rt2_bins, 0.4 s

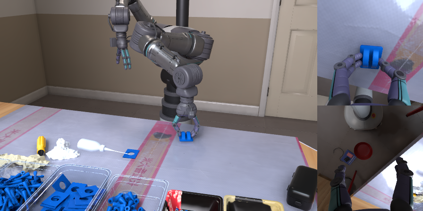R 271 52 870, 0 0 -100, 0 100 0, 83, tips 0 -50 96, 8 49 97, -8 49 97. L 228 420 737, 0 0 -100, 89 -45 0, 26, tips 0 18 96, 8 -19 97, -8 -19 97. Camera 666 1063 1124, -44 -82 -36, -88 48 0

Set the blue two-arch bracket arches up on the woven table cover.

0 128 128 128 128 128 128 0 128 128 128 128 128 128 128 128 128 128 128 128 128 128 128 142 128 147 132 128 113 131 128 113 131
